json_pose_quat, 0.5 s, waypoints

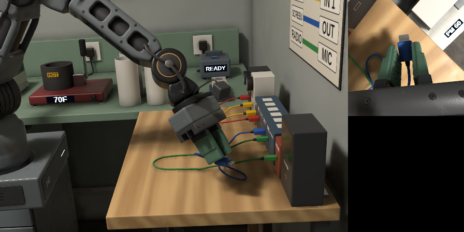R 574 -244 97, 43 -39 -81, -66 -75 0, 19. Camera 486 -998 442, 1 94 -33, 100 -4 -7
{"arm": {"position": [0.574, -0.244, 0.097], "rotation": [0.110, 0.890, -0.338, 0.284], "gripper": 0.019}}

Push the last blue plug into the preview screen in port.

{"arm": {"position": [0.627, -0.251, 0.099], "rotation": [0.020, 0.951, -0.046, 0.306], "gripper": 0.000}}
